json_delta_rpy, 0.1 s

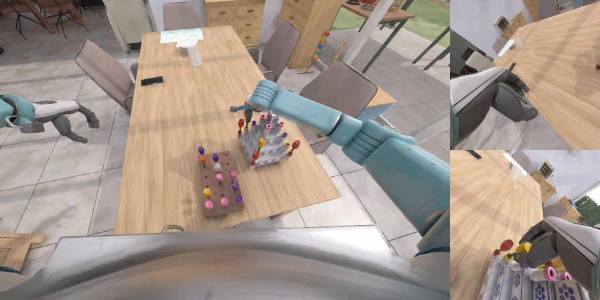R 573 -117 206, 3 1 -100, 100 -7 3, 20, tips 17 29 124, 22 64 126, 5 65 125. L 419 401 319, 0 0 -100, -99 10 0, 41, tips 15 -19 124, 21 -75 126, 4 -75 125. Base. Head -2 57. Camera 112 -2 671, 54 -2 -84, -4 -100 0

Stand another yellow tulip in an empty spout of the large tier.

{"right": {"grip": 0.06, "thumb": {"thumb_x": -0.9, "thumb_y": -11.8, "thumb_z": 3.5}, "index": {"index_x": 0.5, "index_y": 4.7, "index_z": 1.6}, "middle": {"middle_x": 0.6, "middle_y": 5.3, "middle_z": 2.0}}, "left": {"grip": 0.44}}
